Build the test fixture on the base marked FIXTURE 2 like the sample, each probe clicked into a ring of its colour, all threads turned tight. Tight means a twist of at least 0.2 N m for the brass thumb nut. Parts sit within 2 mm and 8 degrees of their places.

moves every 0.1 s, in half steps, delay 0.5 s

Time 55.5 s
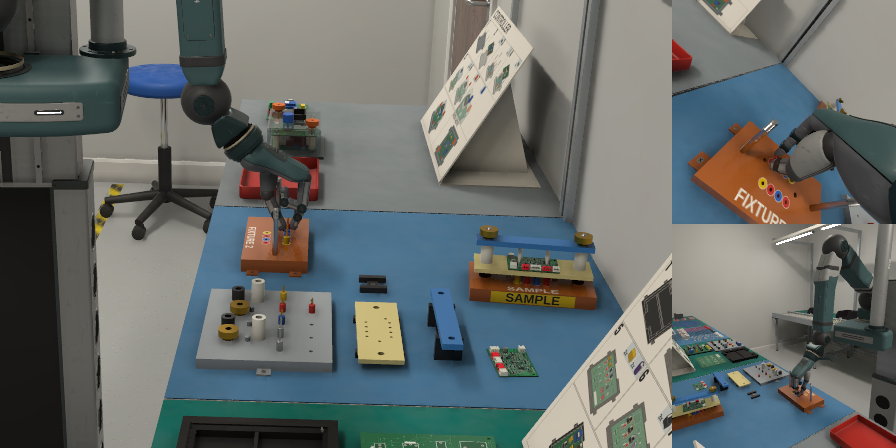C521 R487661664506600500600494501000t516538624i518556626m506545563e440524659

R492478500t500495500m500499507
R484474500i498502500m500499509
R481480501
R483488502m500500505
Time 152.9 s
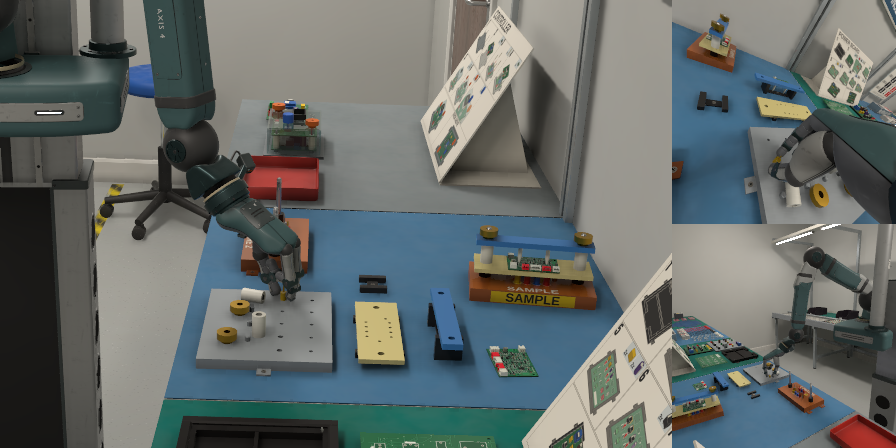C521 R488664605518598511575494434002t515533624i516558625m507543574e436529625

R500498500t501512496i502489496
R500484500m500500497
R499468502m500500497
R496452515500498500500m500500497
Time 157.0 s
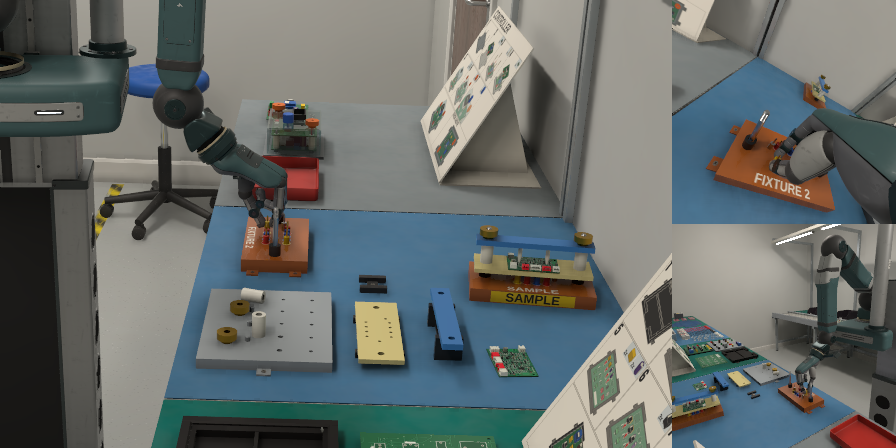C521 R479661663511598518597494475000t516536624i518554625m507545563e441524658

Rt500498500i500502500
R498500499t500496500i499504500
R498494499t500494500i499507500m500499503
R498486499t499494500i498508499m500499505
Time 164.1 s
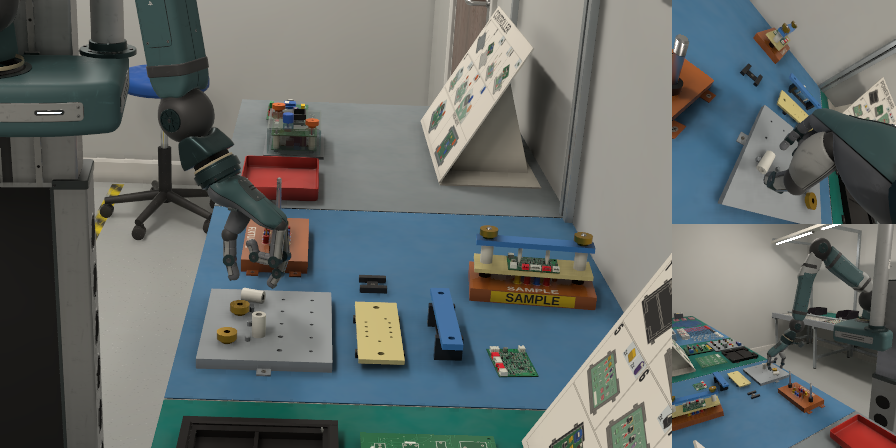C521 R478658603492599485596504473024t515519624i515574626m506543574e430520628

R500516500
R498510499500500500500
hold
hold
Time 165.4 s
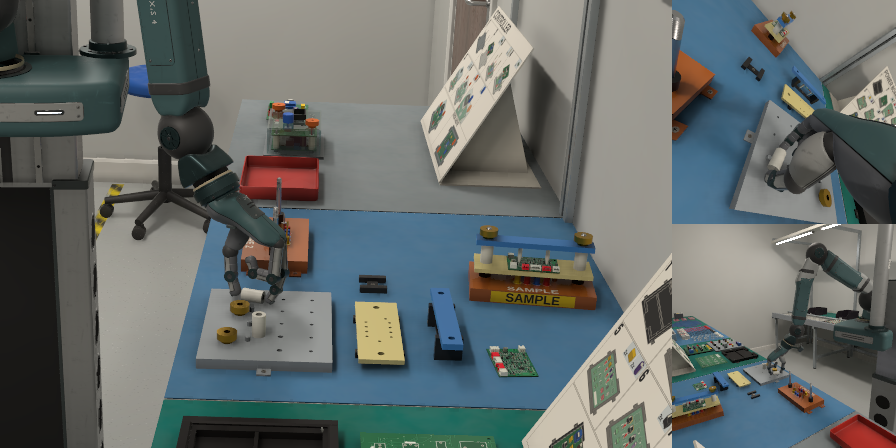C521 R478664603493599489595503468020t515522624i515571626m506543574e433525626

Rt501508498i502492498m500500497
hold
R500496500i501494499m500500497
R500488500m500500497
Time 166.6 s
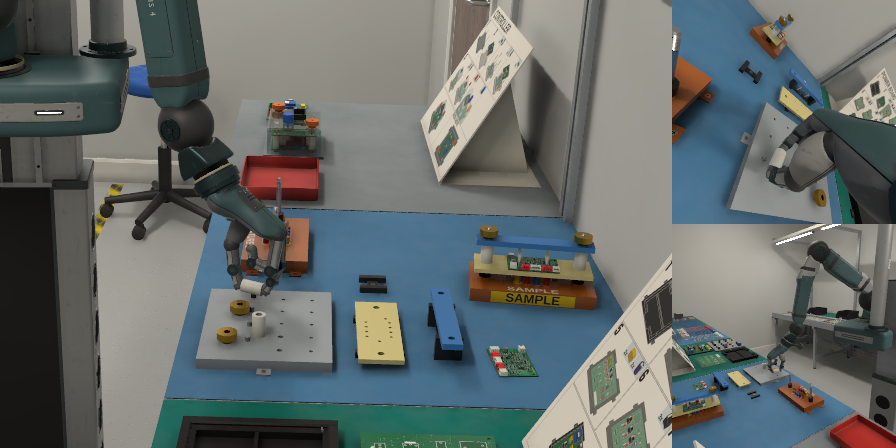C521 R477661603493599489595503468013t515526624i516565625m506543568e431522626

R506500502494490500500m500501499
R508500500488484499500
R510500501484480498500
R512502501482476499500
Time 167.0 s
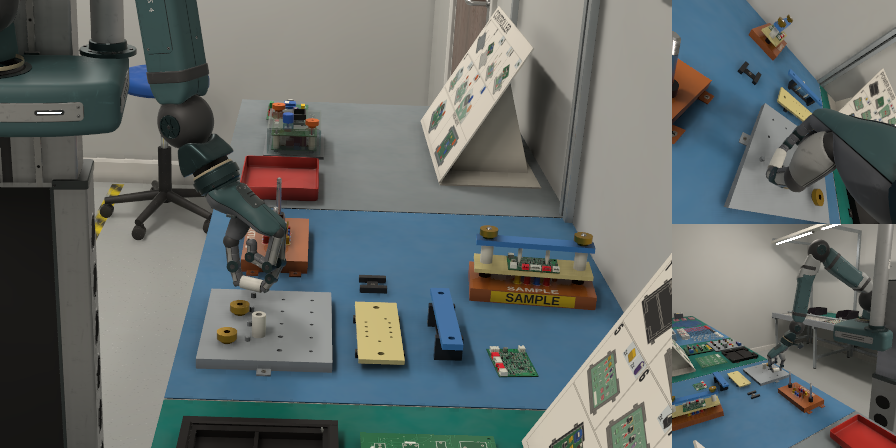C521 R477660603492599489595504468013t515526624i515564625m506543564e431522627

R515504500480476499500
R515504500480476499500
R512504501480476499500
R512504501480478499500
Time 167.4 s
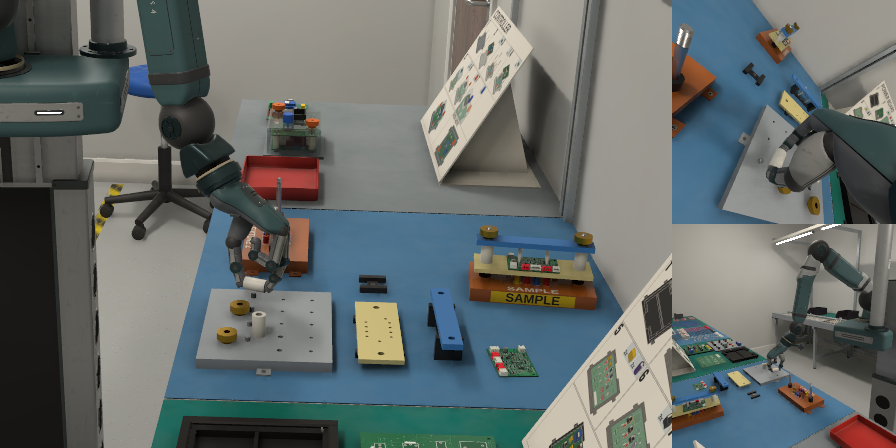C521 R479660603495598480598501478013t515526624i515564625m506544563e432523627

R514504502480478499500
R514504502480478499500
R512504501479478501500
R513504499477478500500
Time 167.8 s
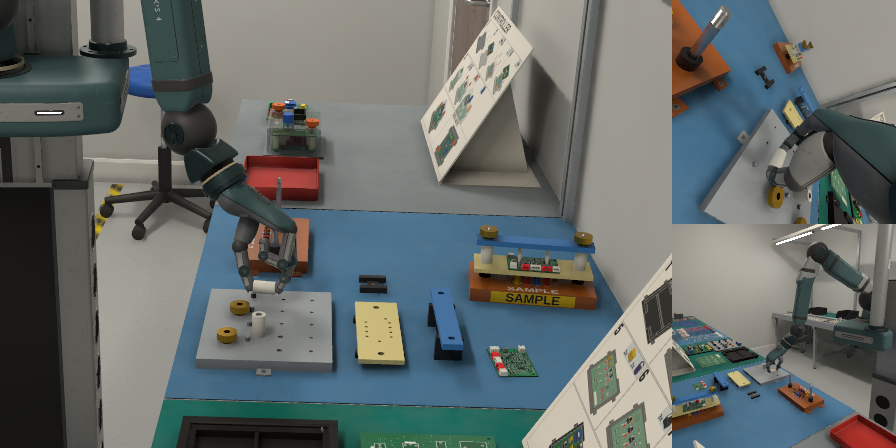C521 R482660602499594466600499494013t515526624i515564625m506544563e433524628

R513506499478478498500
R512508501478480498500
R510506501480482499500
R506508500485488500500
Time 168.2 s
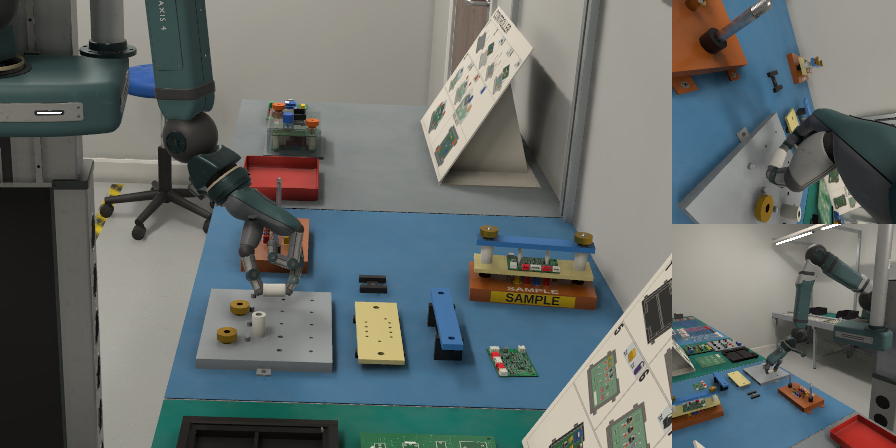C521 R486661602507587451599499514013t515526624i515564625m506544563e437528628

R504510499492494500500
R502510501
R500506500
R500502500500500500500
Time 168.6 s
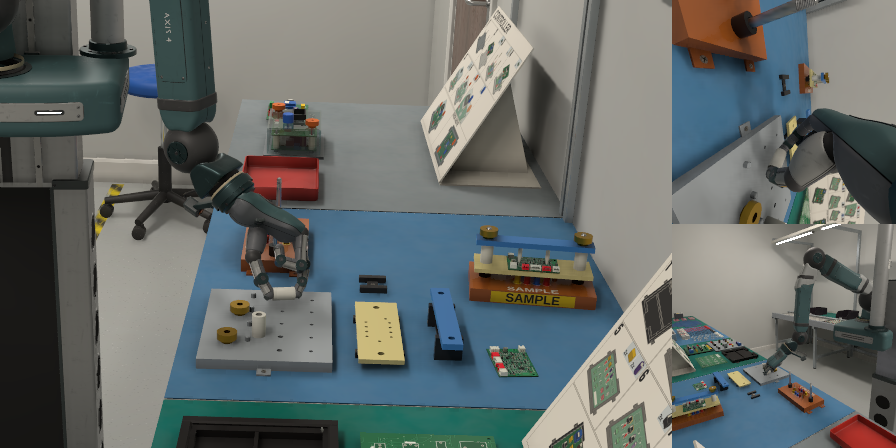C521 R489662601516577439596503528013t515526624i515564625m506544563e439531628

hold
hold
Rt500503499i501497499
Rt500501500i500500501
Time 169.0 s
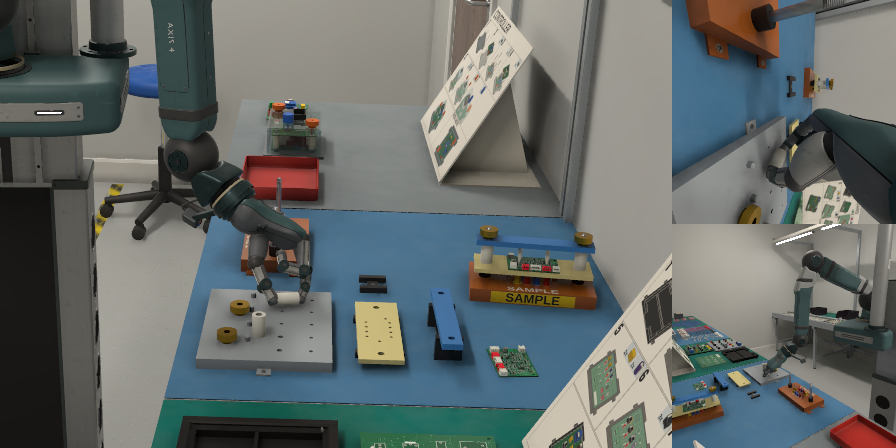C521 R489664601518575436595504531013t515526624i515564625m506544563e441534628

Rt500498500i500502500
Rt500496500i500504500
Rt500493500i500508499m500500502
Ri500508500m500500506
Rt500498500i500505500
Rm500500506
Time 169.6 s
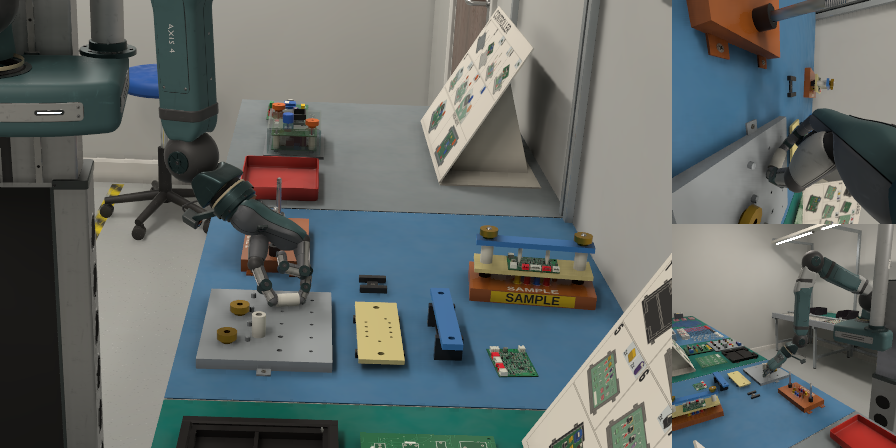C521 R489664601518575436595504531014t515525624i515566626m506544563e441534628

Rm500500505
Rt500500501m500499504
R500496500m500500503
R500490500
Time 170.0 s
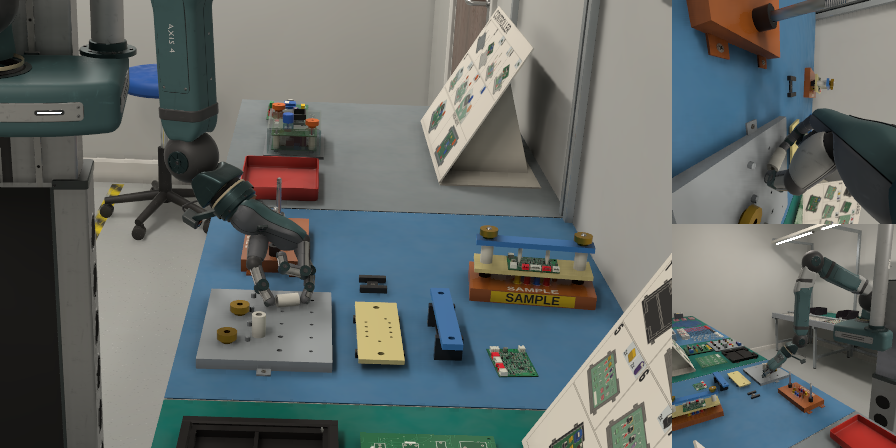C521 R489664601518575436595504531023t515520624i515573625m506544566e441534628

R498482499m500500501
R498472499
R500474500
R500486500
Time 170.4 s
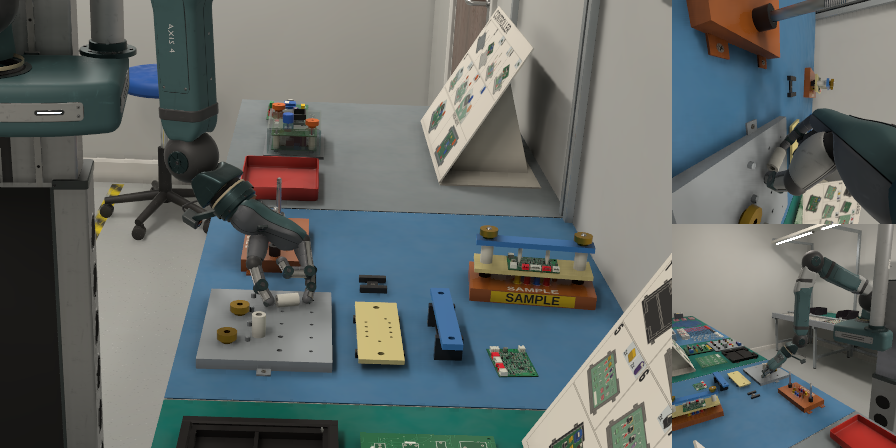C521 R489664601518575436595504531024t515520624i515574625m506544573e441534628

hold
hold
hold
R500486500502502499500t500506500i500496500
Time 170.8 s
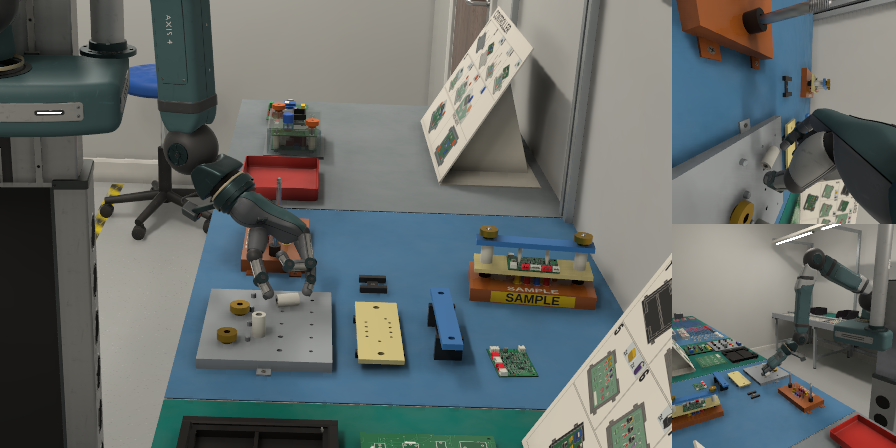C521 R489660601518575436595504531024t515519625i515574625m506544574e439530629

R500474500507506498500
R498480499512512495500i500496500
R501492498519518493500i500499500
R503498497521520491500t500505499i500495499m500500499
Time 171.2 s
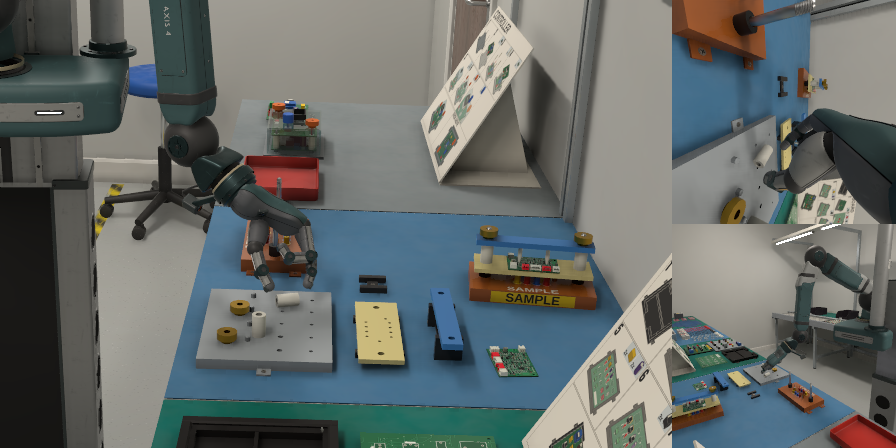C521 R489659601518575436595504531024t515519625i515574625m506544574e438529629

R501500496521520491500t500501500i500497500m499500500
R499500498521520491500t500504499i500497500
R501500498519520491500t500499500i500502500m500500501
R501500496519520491500t500498500i499500500
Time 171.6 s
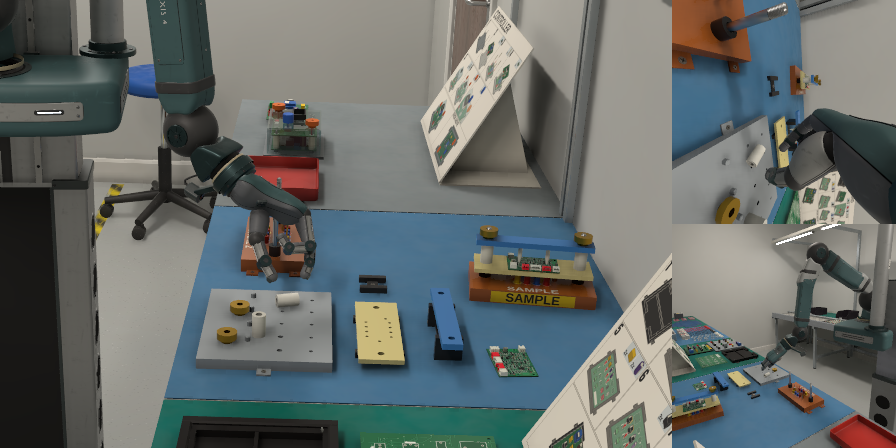C521 R489655601516579441597499525017t515525625i515570625m506543574e436526630

R501500496521520491500
R499500498521520491500i500499500
R499500498519520491500
R499500498519520491500
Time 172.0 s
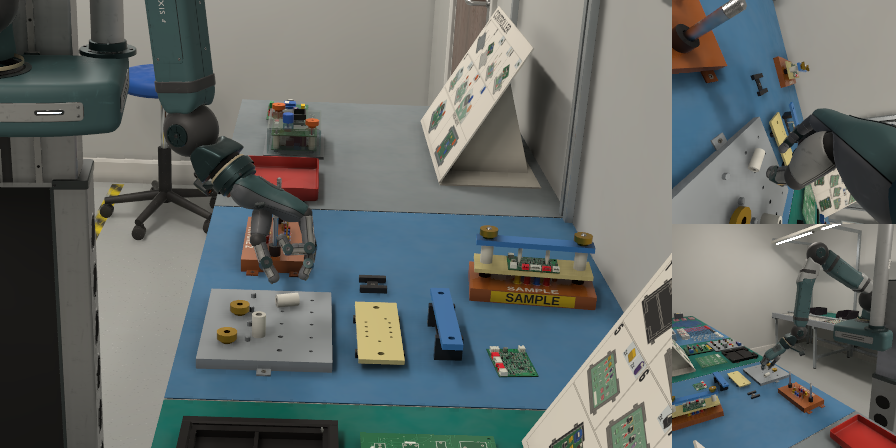C521 R489655601514587452599489509012t515528624i515568625m506543574e435525629

R499500498521520491500
R499500498521520491500
R499500496519520491500
R499502496519520491500
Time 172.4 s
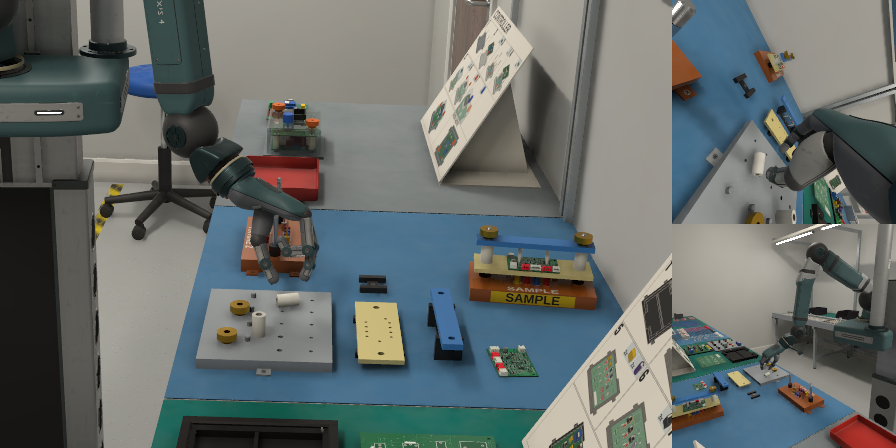C521 R489656601513592464598482491015t515526624i515568625m506543574e435525628

R499502498520520489500
R499502498520520489500
R499502498519520491500
R499502498521520491500
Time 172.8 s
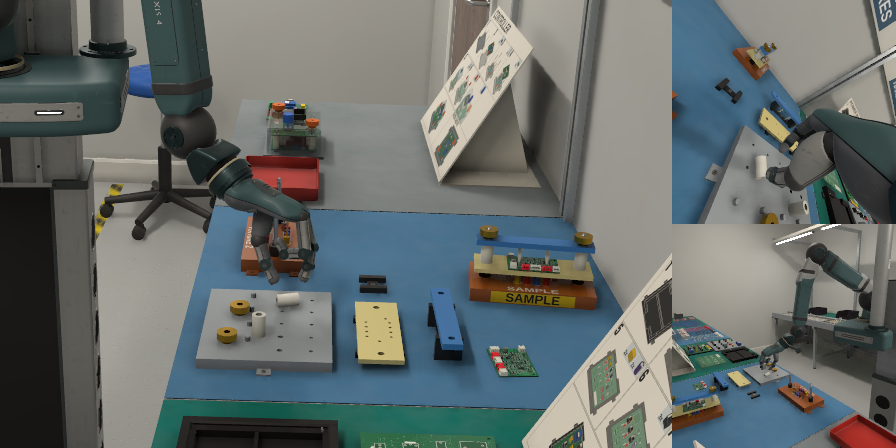C521 R489656600516596477593478471015t515526624i515568625m506543574e434525627

R497502497521520491500
R497500497519520491500
R499500498520520489500
R499502498520520489500
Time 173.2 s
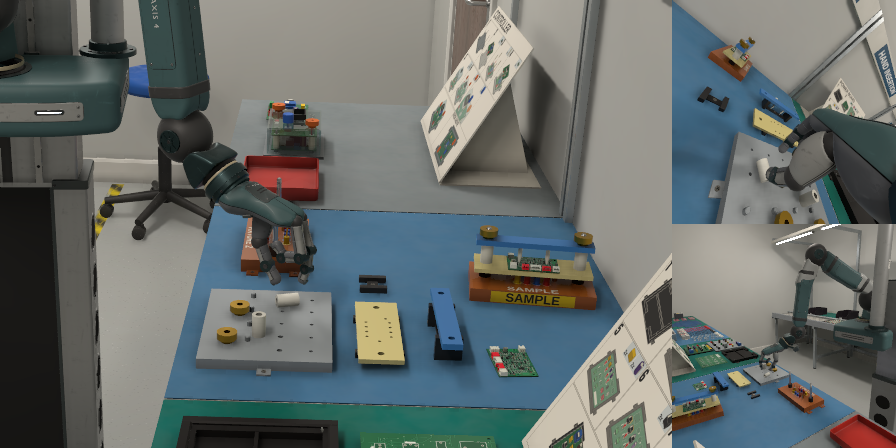C521 R490656600521597488586476456015t515526624i515568625m506543574e434526626

R497504497519520491500
R497502495519520491500
R497502495520520489500
R499502498520520489500
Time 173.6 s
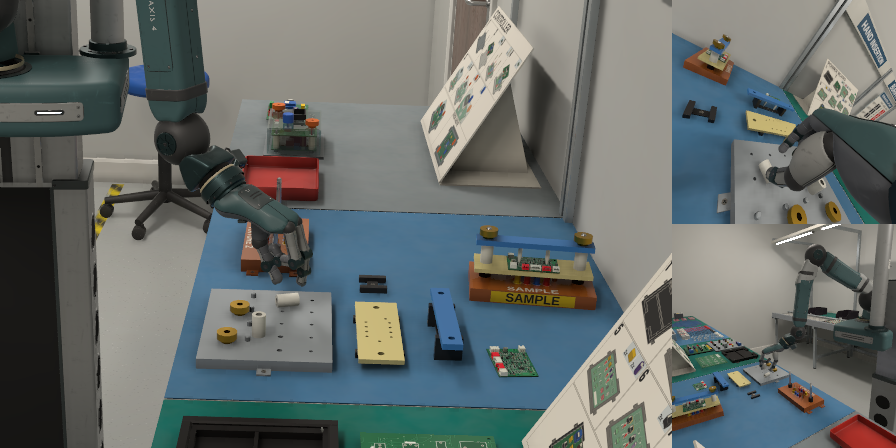C521 R490656600528596500575478437015t515526624i515568625m506543574e434527625

R498502499519520491500
R497502497519520491500
R497502497520520489500
R498504499518520488500
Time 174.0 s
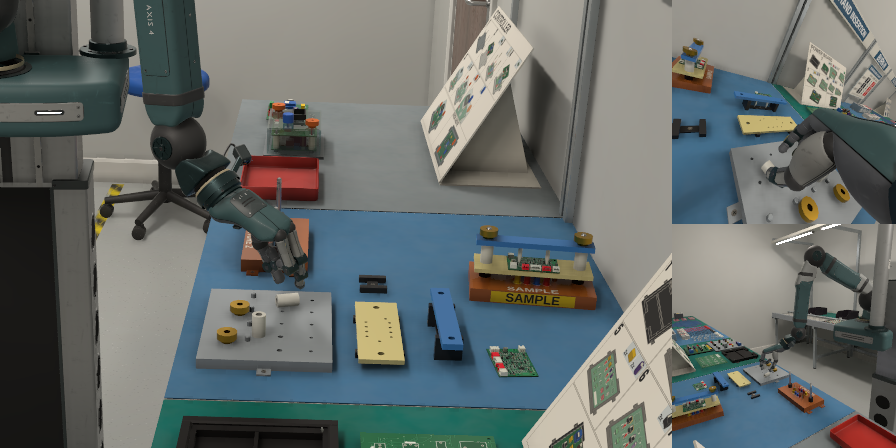C521 R489657600535593509564483425015t515526624i515568625m506543574e434528624

R498504499517518490500
R499502498519518491500
R497502497517518490500
R496502499515514491500
